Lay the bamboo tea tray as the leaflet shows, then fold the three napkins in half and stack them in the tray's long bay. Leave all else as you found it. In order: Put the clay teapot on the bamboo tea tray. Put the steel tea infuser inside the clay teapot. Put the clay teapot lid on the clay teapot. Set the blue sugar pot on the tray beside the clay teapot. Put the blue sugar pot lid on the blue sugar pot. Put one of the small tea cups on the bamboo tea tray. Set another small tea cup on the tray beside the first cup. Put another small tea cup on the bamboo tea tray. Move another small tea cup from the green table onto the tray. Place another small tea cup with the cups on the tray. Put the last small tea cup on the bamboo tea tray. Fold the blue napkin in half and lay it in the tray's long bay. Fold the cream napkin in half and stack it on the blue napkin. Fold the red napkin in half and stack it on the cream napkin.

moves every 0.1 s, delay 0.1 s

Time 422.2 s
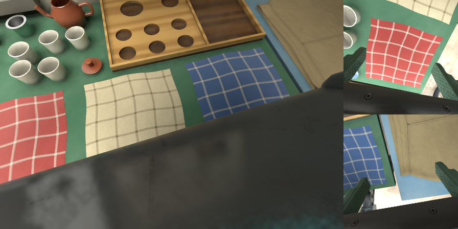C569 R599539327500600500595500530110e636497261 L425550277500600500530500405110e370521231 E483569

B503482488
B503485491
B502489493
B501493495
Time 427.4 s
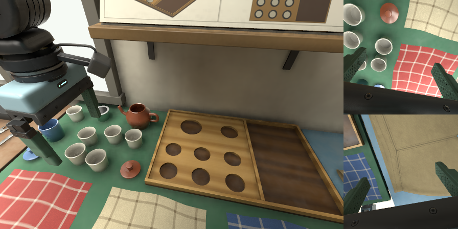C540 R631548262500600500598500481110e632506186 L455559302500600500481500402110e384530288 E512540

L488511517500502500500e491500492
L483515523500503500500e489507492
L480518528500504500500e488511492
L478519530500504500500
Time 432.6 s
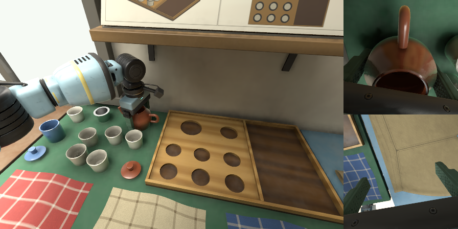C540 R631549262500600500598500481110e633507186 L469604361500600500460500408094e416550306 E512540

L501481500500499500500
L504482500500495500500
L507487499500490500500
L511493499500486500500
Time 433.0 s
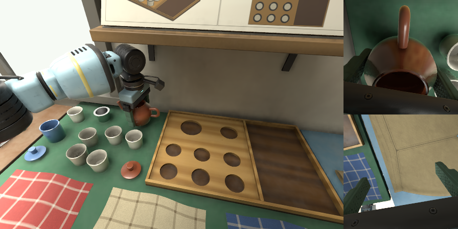C540 R631549262500600500598500481110e633507186 L471597360500600500467500405094e417547306 E512540

L513497499500484500500
L513499498500482500500
L513500498500482500500e509497502
L513500498500482500500
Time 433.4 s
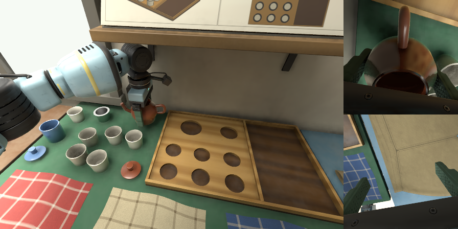C540 R631549262500600500598500481110e632507186 L476596360500600500493500400094e421547307 E512540

L514499498500482499500
L514499499500482499500
L513499499500482500500
L513499498500482500500
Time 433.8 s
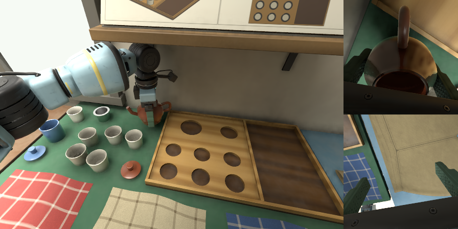C540 R631549262500600500598500481110e632507186 L482596359500600500520500402094e426546308 E512540

L513499498500482500500
L514500498500482500500
L513500498500482500500
L513499498500482500500
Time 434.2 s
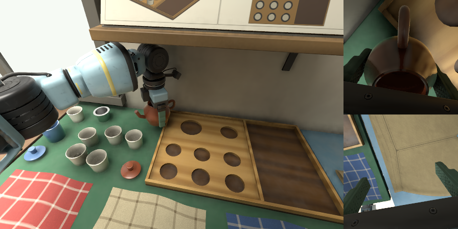C540 R631549262500600500598500481110e632507186 L488596359500600500545500411094e430547308 E512540

L512499499500482499500e510497501
L511499499500482499500e509495501
L510499499500482500500e509498500
L510499498500482500500
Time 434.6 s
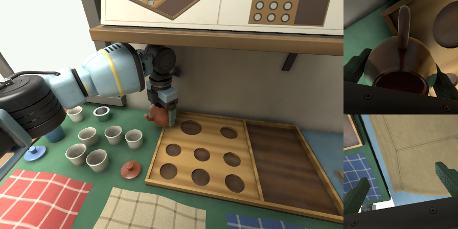C540 R631549262500600500598500481110e632507186 L493596358500600500568500427094e434546308 E512540

L510499498500482500500
L509499498500482500500
L510499498500482500500
L510500498500482500500
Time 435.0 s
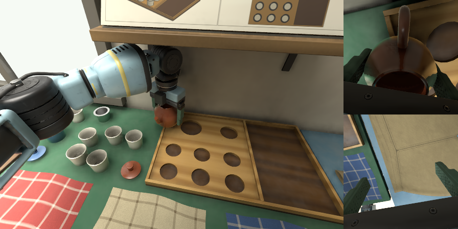C540 R631549262500600500598500481110e633507186 L497596357500600500585500448094e438547308 E512540

L509500499500482500500
L510499499500482499500
L510499498500482499500
L509499498500482500500e509497500
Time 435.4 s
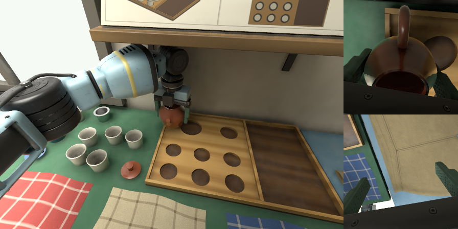C540 R631549262500600500598500481110e632507186 L501597357500600500596500473094e442547308 E512540

L509499498500482500500e509497500
L510498499500481500500e509498499
L510500499500481500500e510499499
L510499498500482500500
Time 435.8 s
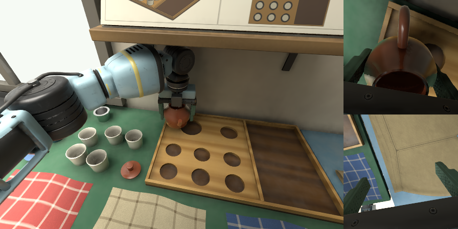C540 R631549262500600500598500481110e632507186 L505596356500600500600500497094e445546308 E512540

L510499498500482499500
L509499498500482499500
L509500499500482500500
L509499499500482500500
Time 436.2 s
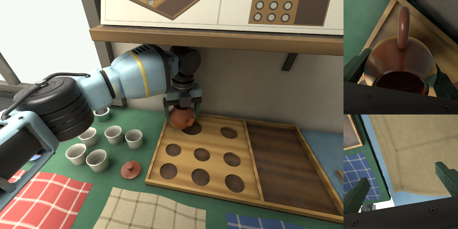C540 R631549262500600500598500481110e632507186 L509596356500600500597500524094e448547307 E512540

L509499498500482500500
L507499498500482500500
L507500498500482500500
L508499499500482500500
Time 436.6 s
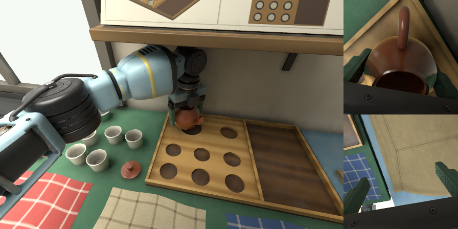C540 R631549262500600500598500481110e632507186 L513596355500600500585500553094e453547307 E512540

L508499499500482500500
L507499498500482500500e508497499
L507499498500482500500e506496498
L507499498500482499500
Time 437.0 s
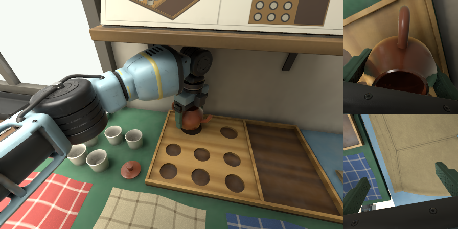C540 R631549262500600500598500481110e632507186 L516596354500600500568500574094e457546306 E512540

L506500498500483499500
L505502499500484500500
L503503500500485500500
L501504500500487500500
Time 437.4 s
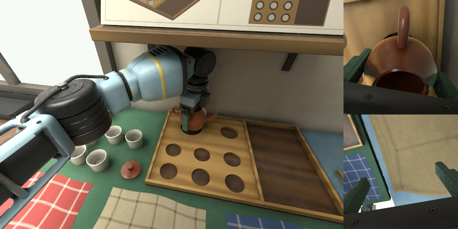C540 R631549262500600500598500481110e632507186 L518597354500600500550500587094e458547305 E512540

L500504500500488500500
L500503500500491500500
L500501500500495500500
L500500500500498500500
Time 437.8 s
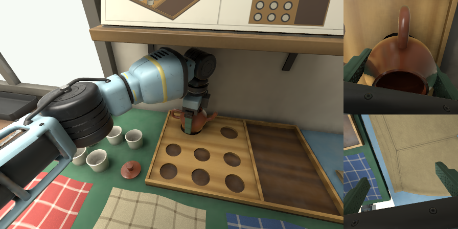C540 R631549262500600500598500481110e632507186 L518599354500600500535500593094e459548305 E512540

hold
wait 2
L500500499
L499501499
L498502499
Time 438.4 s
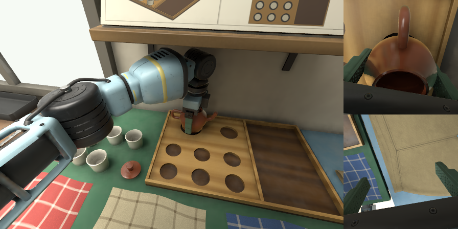C540 R631549262500600500598500481110e632507186 L518599354500600500535500594094e458548305 E512540

L497504499
L498506500
L500506500
L501505499
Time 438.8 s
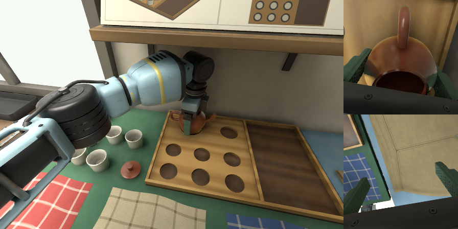C540 R631549262500600500598500481110e632507186 L517601354500600500535500594094e457550306 E512540

L500503500
hold
hold
hold
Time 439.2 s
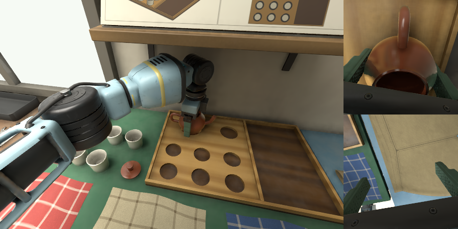C540 R631549262500600500598500481110e632507186 L517603354500600500535500594094e457550306 E512540

L500500500500500500511
hold
hold
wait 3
L499497500
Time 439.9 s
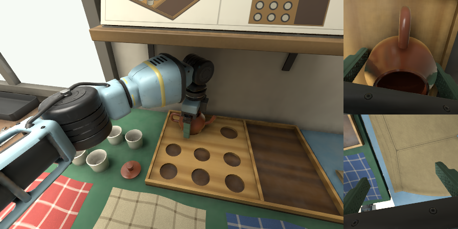C540 R631549262500600500598500481110e632507186 L517603354500600500535500594105e458550306 E512540

L497492500500500500504
L494485502
L489482503
L478484505500502500500e479489505
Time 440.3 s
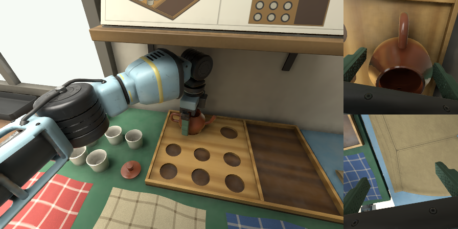C540 R631549262500600500598500481110e632507186 L515597354500600500535500594109e455548306 E512540

L466489507500503500500
L457495508500504500500
L452499509500505500500
L451500509500505500500
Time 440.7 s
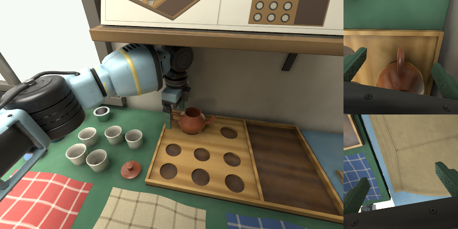C540 R631549262500600500598500481110e632507186 L497594358500600501541499591109e439547308 E512540

L454500509500506501500
L461500507501510502500e470497498
L470499505502513502497
L477499503503515502500
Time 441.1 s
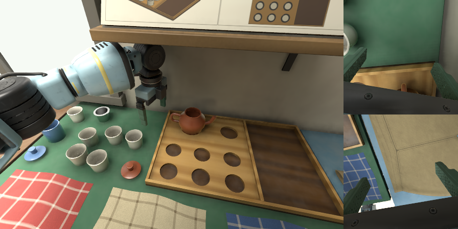C540 R631549262500600500598500481110e633507186 L481594360498600503553499585106e425547308 E512540

L480500502504517503500
L481500502504517503500
L482499502504517503496
L482499502504518503500
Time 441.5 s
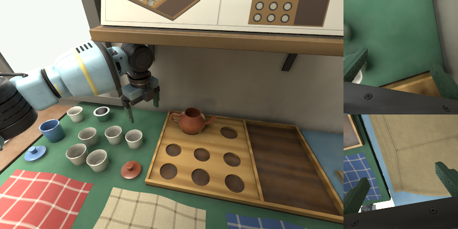C540 R631549262500600500598500481110e633507186 L472594361496599509573497569102e417547306 E512540

L482499502504518503497
L482499503504517503500
L482500502504517503500
L482500502504517503500e480496493
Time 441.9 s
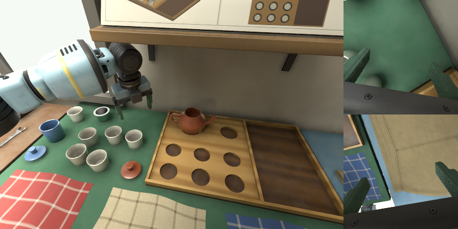C540 R631549262500600500598500481110e633507186 L466594362495599515587497550099e411546305 E512540

L482500502504517503496
L483498502504517503500
L483498503505518503500
L483499503506517502500
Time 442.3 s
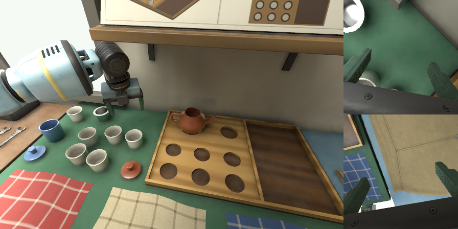C540 R631549262500600500598500481110e632507186 L458593363496597523597498526095e403545302 E512540

L483500504507516500495
L483499504509515499500
L483499505510515498500
L484499505510515497500
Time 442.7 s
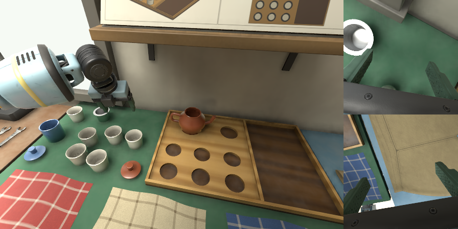C540 R631549262500600500598500481110e632507186 L450593365504593536600497498090e390547295 E512540

L485499505510515497495
L485499505510515497500
L484499505510514498500e478502481
L484499505510514498500e479499481
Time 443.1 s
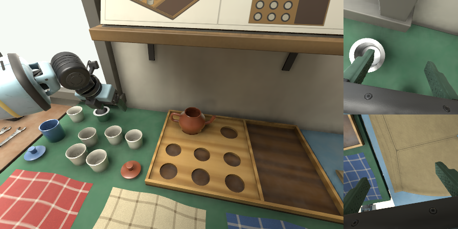C540 R631549262500600500598500481110e632507186 L444592367515587546597495478085e382549289 E512540

L485499504510515497495
L485499504510515497500
L485498504510515497500
L485499504510514497500
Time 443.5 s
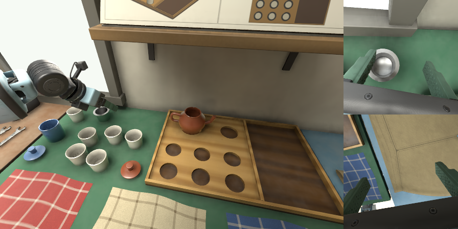C540 R631548262500600500598500481110e632507186 L437591368531578554589497454080e372549279 E512540

L486498504510513497497
L490498503507510498500
L493499501504506499500
L497499501503503499500
